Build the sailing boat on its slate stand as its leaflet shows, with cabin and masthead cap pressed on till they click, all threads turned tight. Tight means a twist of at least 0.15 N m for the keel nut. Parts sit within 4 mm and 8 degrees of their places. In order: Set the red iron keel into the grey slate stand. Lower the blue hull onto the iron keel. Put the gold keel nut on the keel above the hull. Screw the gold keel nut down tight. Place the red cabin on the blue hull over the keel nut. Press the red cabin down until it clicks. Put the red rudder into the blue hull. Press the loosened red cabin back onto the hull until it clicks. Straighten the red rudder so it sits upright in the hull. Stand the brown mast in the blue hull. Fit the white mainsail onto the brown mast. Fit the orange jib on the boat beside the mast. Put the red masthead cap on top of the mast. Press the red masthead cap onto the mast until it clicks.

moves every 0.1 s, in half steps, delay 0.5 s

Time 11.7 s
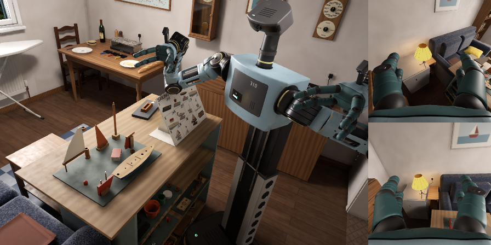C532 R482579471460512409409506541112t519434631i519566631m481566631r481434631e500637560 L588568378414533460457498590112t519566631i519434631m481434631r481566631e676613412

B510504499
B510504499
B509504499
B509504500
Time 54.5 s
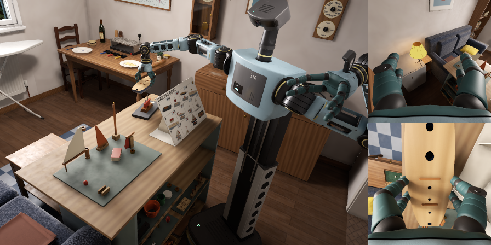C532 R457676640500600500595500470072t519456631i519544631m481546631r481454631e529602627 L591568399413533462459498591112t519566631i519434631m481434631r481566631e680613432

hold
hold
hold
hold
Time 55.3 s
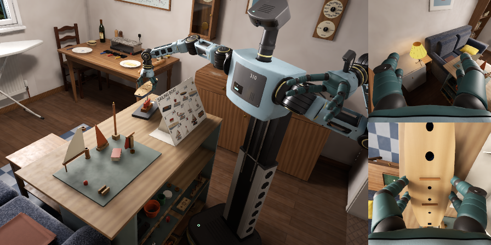C532 R458684643500600501595500470072t519456631i519544631m481546631r481454631e528602627 L591568399413533462459498591112t519566631i519434631m481434631r481566631e680613432

R505496493
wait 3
R503504497
R503512497498500499500m501475498r501524498
R503516497m501475498r501524498
R503516497i501477498m501475498r501524499
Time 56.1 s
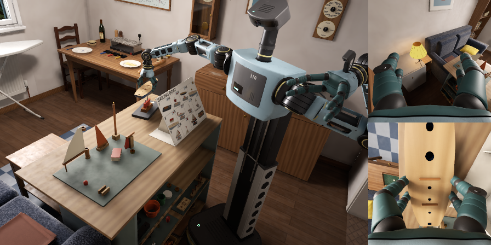C532 R458684642500600501595500470072t519456631i519544631m481546631r481454631e528602627 L591568399413533462459498591112t519566631i519434631m481434631r481566631e680613432

R503514497
R503512499
R504508500
Ri501476497m501475498r501525498
R503498499
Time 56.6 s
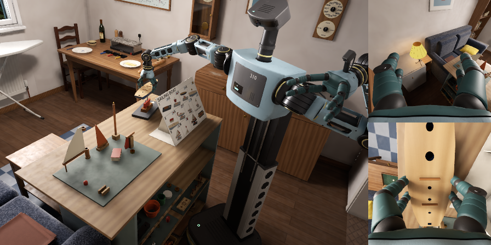C532 R458686642500600500595500470072t519456631i519544631m481546631r481454631e527603626 L591568399413533462459498591112t519566631i519434631m481434631r481566631e680613432

hold
hold
R503506499
R504516500
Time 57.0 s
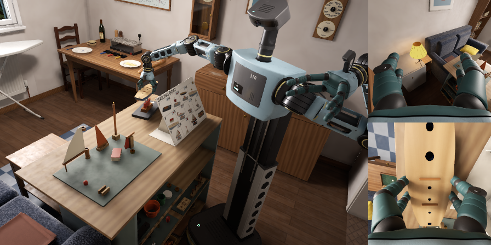C532 R458688642500600500595499470072t519456631i519544631m481546631r481454631e527603626 L591568399413533462459498591112t519566631i519434631m481434631r481566631e680613432

R504522500499498502500i501477497m501475498r501524498
R504522500
R502528501t499515500i501478498m501476498r501524499
R499530502t499514500i501480499m501478499r501521499
R499522504t500513500i501481499m501479499r501520499
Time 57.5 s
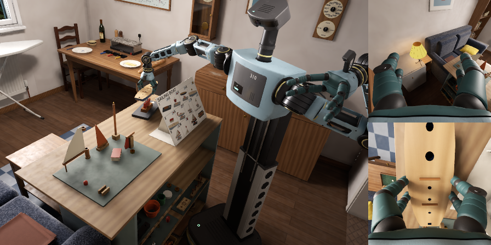C532 R458690642500600500595500470072t519456631i519544631m481546631r481454631e526604625 L591568399413533462459498591112t519566631i519434631m481434631r481566631e680613432

R503520499t500514500i501479499m501477499r501522499
R505520498t500516500i501477498m501474498r501524499
R505520498t500516499i501476497m501474497r501525498
R504516500t500518499i501474497m501471497r501528498
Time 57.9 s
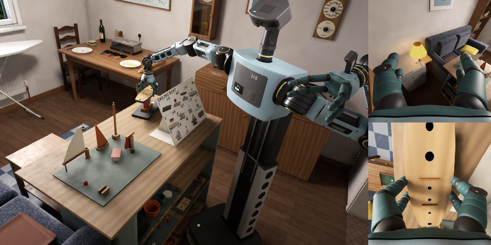C532 R458694642500600499596500471072t518456631i519544631m481546631r481454631e525605624 L591568399413533462459498591112t519566631i519434631m481434631r481566631e681613432

Rt500520498i501471496m501469496r501530497
Ri501471496m501469496r501530497
Rt500519498i501472496m501470496r501530497
Ri501473497m501471497r501528498
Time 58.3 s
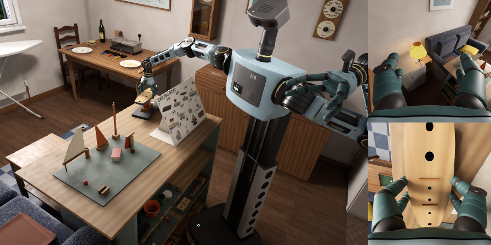C532 R458698642500600499596500471072t519456631i519544631m481546631r481454631e523606623 L591568399413533462459498591112t519566631i519434631m481434631r481566631e680613432

R503496499t500517499i501474497m501472497r501527498
Ri501475497m501473497r501526498
R503498499t500508500i501487500m501486500r501513500
Rt499500500i500499500m500499500r500501500
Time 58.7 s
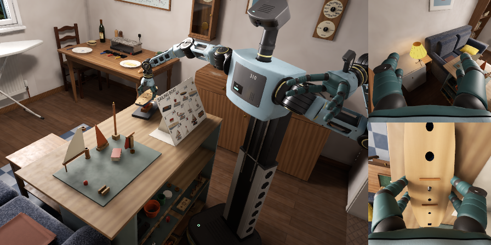C532 R458699642500600499596500471071t519457631i519544631m481546631r481454631e522606622 L591568399413533462459498591112t519566631i519434631m481434631r481566631e680613432

Rt500498500i500502500m500502500r500498500
Rt500496500i500504500m500504500r500496500
Rt500490500i500510500m500509500r500491500
Rt500490500i500510500m500509500r500490500
Rt500494500i500506500m500504500r500494500
Rr500499500
R501490498t500495500i500505500m500504500r500497500
R501476498
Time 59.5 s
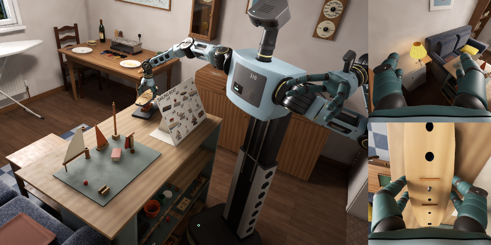C532 R458699642500600499596500471082t519451631i519549631m481551631r481449631e522607622 L591568399413533462459498591112t519566631i519434631m481434631r481566631e680613432

R501458498i500504500
R502440501
R503434499
R504440501
R504456501
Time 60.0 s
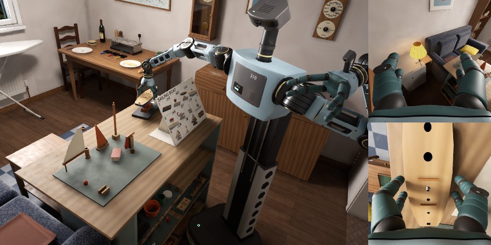C532 R458699642500600499596500471099t519442631i519557631m481558631r481442631e523606623 L591568399413533462459498591112t519566631i519434631m481434631r481566631e680613432

R502474501
R501488498
hold
hold
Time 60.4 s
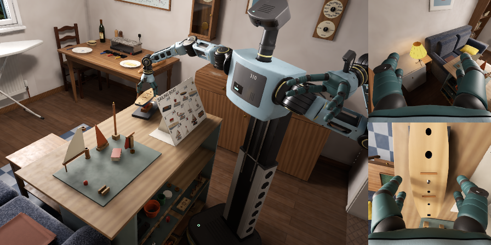C532 R458690642499600499596500471104t519440631i519560631m481560631r481440631e527603626 L591568399413533462459498591112t519566631i519434631m481434631r481566631e680613432

hold
hold
hold
R502500501
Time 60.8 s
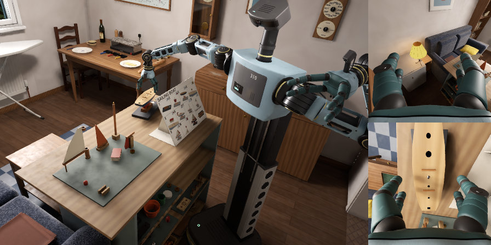C532 R458685642499600499596500471104t519440631i519560631m481560631r481440631e528602627 L591568399413533462459498591112t519566631i519434631m481434631r481566631e680613432

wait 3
R496494481504494500500t500506500i500494500m500494500r500506500
R489488462510488497500t500512500i500488500m500488500r500512500
R480480433519478496500t500511500i500488500m500488500r500512500
R473476413523470496500t500511500i500489500m500489500r500511500
R472476398529466496500t500511500i500489500m500489500r500511500
R473476391529464496500t500511500i500488500m500489500r500511500
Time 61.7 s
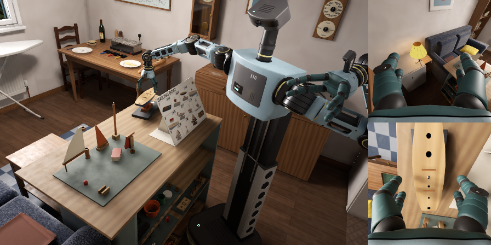C532 R458686642500600500596500472102t519441631i519559631m481559631r481441631e528602627 L591568399413533462459498591112t519566631i519434631m481434631r481566631e680613432

R473478389530464499500t500511500i500489500m500489500r500511500
R475482390530462499500t500510500i500489500m500489500r500511500
R480486390532462501500t500507499i500490499m500490499r500510499
R482488389531462503500t500503500i500496500m500496500r500504500
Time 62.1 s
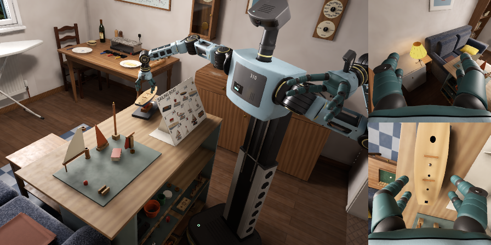C532 R455682630501599512599500486072t519456631i519545631m481545631r481455631e526602625 L591568399414533462459498591112t519566631i519434631m481434631r481566631e680613432

R486492386530462505500t500508499i500489498m500489498r500511498
R487494386529462507500t500501500i500499500m500499500r500501500e451506454
R490498385529464507500t500499500i500501500r500499500
R493500384529464509500
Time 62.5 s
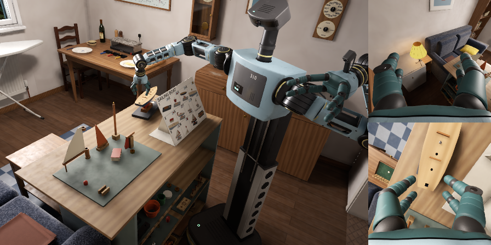C532 R450679613498596529600500507047t519469631i519532631m481532631r481468631e520604621 L591568398414533462459498591112t519566631i519434631m481434631r481566631e680613432

R496504381528464511500
R499508378527462512500
R504512375527462514500
R508518372527462514500
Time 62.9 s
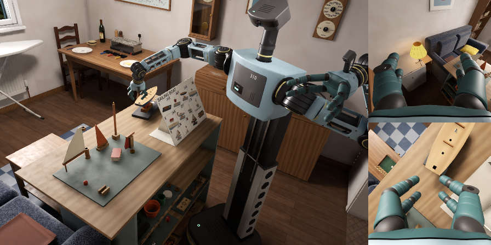C532 R448678594487589543596500528040t519472631i519528631m481528631r481472631e513605614 L591568398414533462459498591112t519566631i519434631m481434631r481566631e681613432

R512524368524464516500
R514530366521466517500e462528396
R520538367518470515500
R523544370514474514500
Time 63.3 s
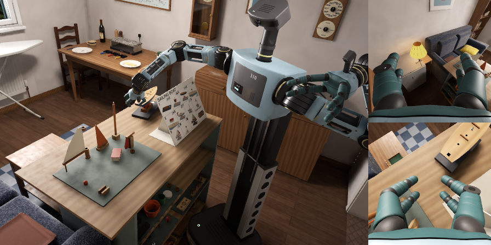C532 R446679575471580553588500548043t519470631i519529631m481529631r481470631e505608603 L591568398414533462459498591112t519566631i519434631m481434631r481566631e681613432

R528550374509482510500
R531556377506488507500
R537566384
R541574391
